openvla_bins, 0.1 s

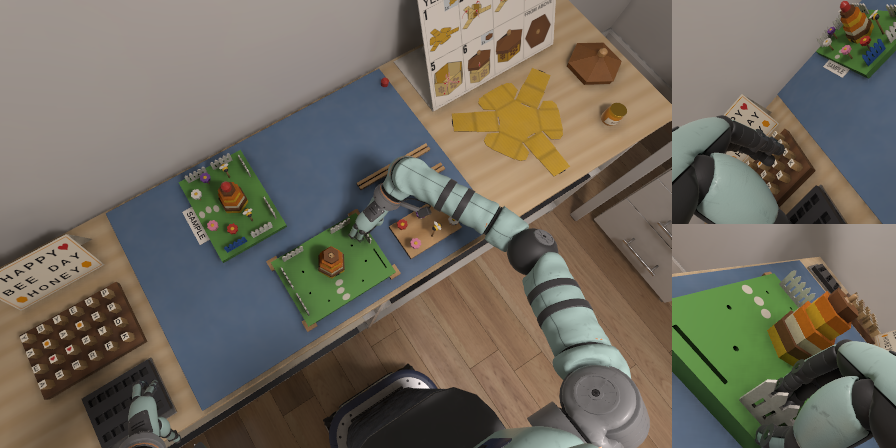R 68 22 1112, -8 37 92, -81 52 -28, 11, tips 12 28 104, 20 52 105, 6 52 105. L -292 317 787, 0 32 95, 53 80 -28, 81, tips 13 10 103, 18 -89 104, 3 -89 105. Base. Camera 1098, 0 -32 -95

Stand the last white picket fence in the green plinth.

128 128 127 128 128 128 60 128 128 128 128 128 128 128 128 128 128 128 128 128 128 128 255 128 128 128 128 128 128 128 128 128 128 128 128
